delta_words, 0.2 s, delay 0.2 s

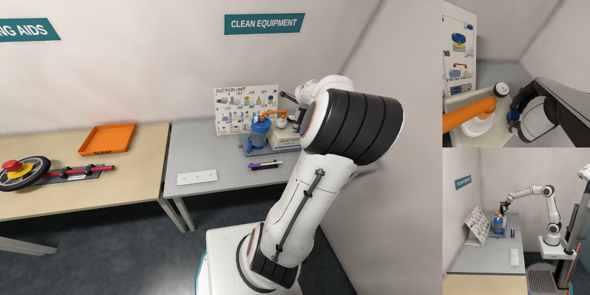R 430 534 640, 0 100 1, 78 -1 62, 24, tips 22 45 176, 34 90 177, 9 91 177, -15 61 79, -31 59 72. Base. Camera 691, 0 74 68, 100 0 0

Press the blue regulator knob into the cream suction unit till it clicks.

R left 1 down 15 near 2 tipaway 0 close 16t506547479i496476491m499477489r500501500l501499500
